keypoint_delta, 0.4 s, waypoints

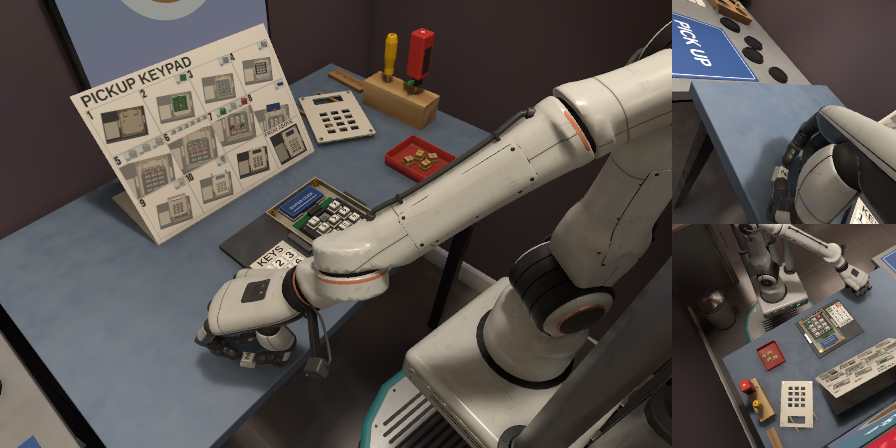R -134 673 344, -8 100 1, -98 -8 17, 10, tips 24 44 154, 25 89 157, 9 62 105, -14 57 94, -30 55 85. Base. Camera 1542, 1 73 69, 100 -1 0

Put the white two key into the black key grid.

R500501500493499502507500500t500505500i500494499m500500500l500500500 B500500500
